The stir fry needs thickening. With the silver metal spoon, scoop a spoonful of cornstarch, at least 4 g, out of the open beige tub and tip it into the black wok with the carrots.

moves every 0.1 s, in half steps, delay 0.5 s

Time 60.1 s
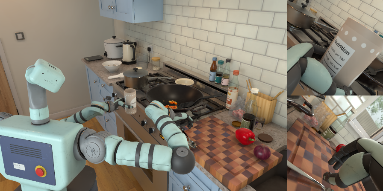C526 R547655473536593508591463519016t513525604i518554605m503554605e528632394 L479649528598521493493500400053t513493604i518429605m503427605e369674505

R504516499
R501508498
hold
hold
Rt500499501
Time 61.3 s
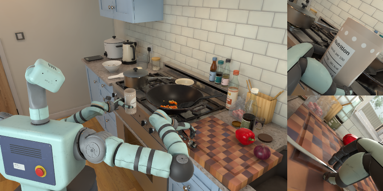C526 R550667472534594507592466517015t513526604i518553605m503554605e527639391 L479649528598521493493499400053t513493604i518429605m503427605e369674505

Rt500502500i500498499m500497500
Rt500504498i500496498m500499499
Rt501507497i499494497
Ri500497498
Rt501509498i500498499m500497499
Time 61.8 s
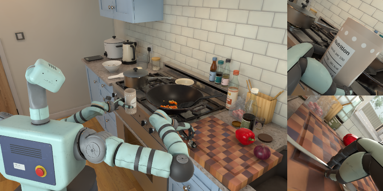C526 R550667472534594507592466517002t513531605i518546606m503546605e527639391 L479649528598521493493499400053t513493604i518429605m503427605e369674505

hold
hold
R497498497
R497500497
R498500499
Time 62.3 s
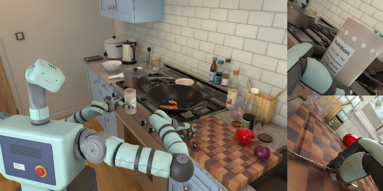C526 R550667472534594507592466517000t512533604i517540605m503544605e527639391 L479649528598521493493499400053t513493604i518429605m503427605e369674505

hold
hold
R502498513500490500500
R507498530500478500500
R508496534500474500500
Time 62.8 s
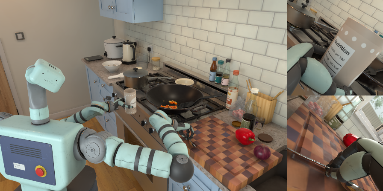C526 R550668472534594507592466517000t512534604i518540605m503542605e527639391 L479649528598521493493499400053t513493604i518429605m503427605e369674505

R508496534500474500500
R511498539501474498500i500499500e503496505
R511500539501476498500
R510500528503484499500
hold
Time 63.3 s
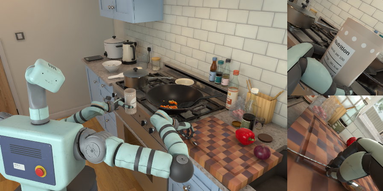C526 R551668476533594509591466525000t512534604i518540605m503542605e527640391 L479649528598521493493499400053t513493604i518429605m503427605e369674505

Rt513520497 L501498503
hold
hold
R503502505
Rt512513498i500505501m500505501
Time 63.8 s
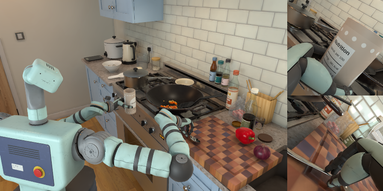C526 R552667483531594515583466544006t500521605i517537604m503541604e527639392 L478648527598521493493500400053t513493604i518429605m503427605e368674505

Rt511504499i501516503m500511501
Rt510498499i500519502m500513500
Rt511498499m500512500
Rt511498500
Rt511499500i500503499m500504501
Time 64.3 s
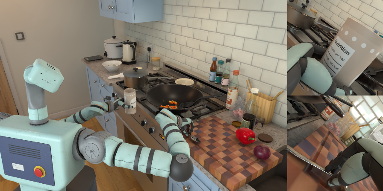C526 R552667484530594515583466544004t501523605i517537604m503541604e527639393 L478649527598521493493500400053t513493604i518429605m503427605e369674505

Rt510500500
Rt509500500
hold
R498498499
Rt503499501
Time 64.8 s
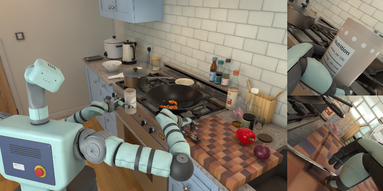C526 R553667485531594516583466544022t508521604i518556606m503556605e527639393 L479649528598521493493499400053t513493604i518429605m503427605e369674505

R499496497t501499501
R499496497
Rt499499501
Rt498500501
Rt497500501
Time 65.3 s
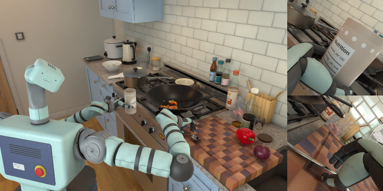C526 R553667485530594516583466544023t517522604i518557605m503557605e527640392 L479649528598521493493499400053t513493604i518429605m503427605e369674505

R497494497
R491478495t496499500
R480464496502500494500
R472466502506500487500 L496496499
R466474508511502480500
R462484513512502475500
R460490519516500469500
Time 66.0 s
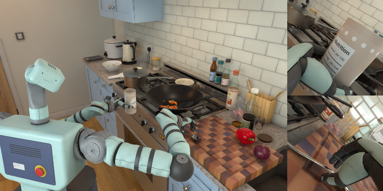C526 R553666485531594516583465544023t515522605i518557605m503557605e527639392 L479649528598521493493499400053t513493604i518429605m503427605e368674505

R458494518517500468500
R458492518517500468500e505524537
R458492518516500469500e502540540
R460494519516500469500e497554541
R464496520516500469500e493556540
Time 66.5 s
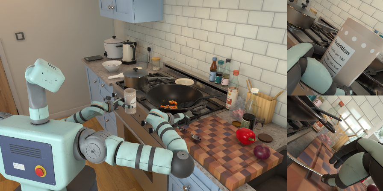C526 R545660487546585523576448539023t513521605i518557605m503557605e528638394 L479649528598521493493499400053t513493604i518429605m503427605e368674505

R469500519515500473500e493546535
R486514518511500480500e493530527
R505528518506500487500e496516518
R520538517504500493500e499506510
R527540513
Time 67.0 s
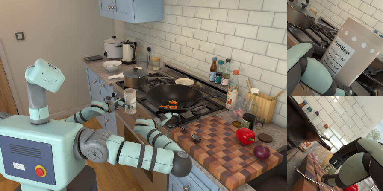C526 R536658493570563535556422529024t513521605i518557605m503557605e529647404 L479649528598521493493499400053t513493604i518429605m503427605e368674505

R517524506
hold
R498496499
hold
R498496499500498500500
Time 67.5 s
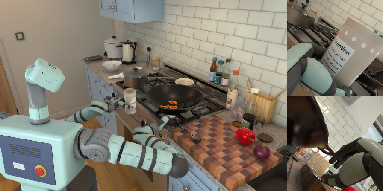C526 R536665499578550539544413522024t513521605i518557605m503557605e527655411 L479649528598521493493499400053t513493604i518429605m503427605e368674505

R501502504499492502500
R505508510497488503500
R509508511497492501500
R508508507499496502500
R503502503
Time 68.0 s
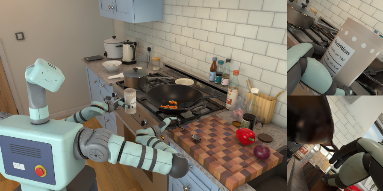C526 R538667499577550539545413522023t513521605i518557605m503557605e527655411 L479649528598521493493499400053t513493604i518429605m503427605e368674505

R500496500500498500500
hold
hold
Rt500505500i500498501m500496500
Rt500507500i500496501m500495500
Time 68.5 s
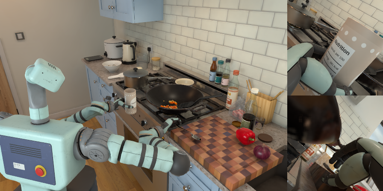C526 R540670502574552543545415526023t513521605i518557605m503557605e528651410 L479649528598521493493499400053t513493604i518429605m503427605e368674505

Ri500495500m500495500
Rt500506500i500493500m500495500
Rt500506500i500493500m500495500
Rt500506500i500494500m500495500
Rt500506500i500493500m500494500
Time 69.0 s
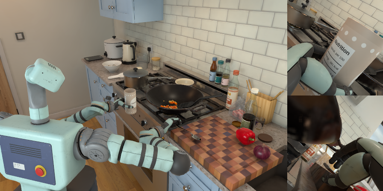C526 R540670502573552544544415527021t513523605i518556606m503556605e528650410 L479649528598521493493499400053t513493604i518429605m503427605e368674505

Rt500506499i500494499m500494499
Rt500502499i500497499m500494499
Rt501515494i499489495m500496497
Rt503527487i498484492m501493496 Li499510500m501506500
Rt505535480i498480488m501491494
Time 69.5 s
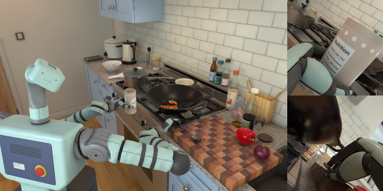C526 R540670502573552544544415527003t513532605i518547606m503548606e528650410 L479649528598521493493499400053t513493604i518429605m503427605e368674505

hold
R496494499i496478488m500489494
R494484498t505531482
R493472496
R488464492e504482501
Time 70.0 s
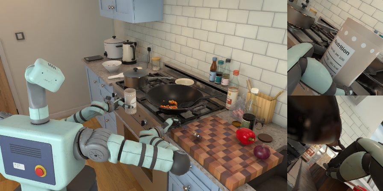C526 R540670502573552544544414527000t513534605i519543606m503545605e528650410 L479649528598521493493499400053t513493604i518428605m504427605e368674505

R482460490e504482499
R481456488e503486499
R481460488t504532482i497476487m503491495e503490499
R486476491e502494501
hold
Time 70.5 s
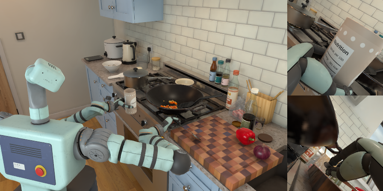C526 R540667502573552544545415527000t513535604i518544606m501544605e529649410 L479649528598521493493499400053t513493604i517428606m504427606e368674505

hold
hold
R486466506506490508500 L486486504509508499500
R472436514513480519500t502531482i497475486 L476474509518514497500
R467426519514476523500e507432492 L473470512520518496500
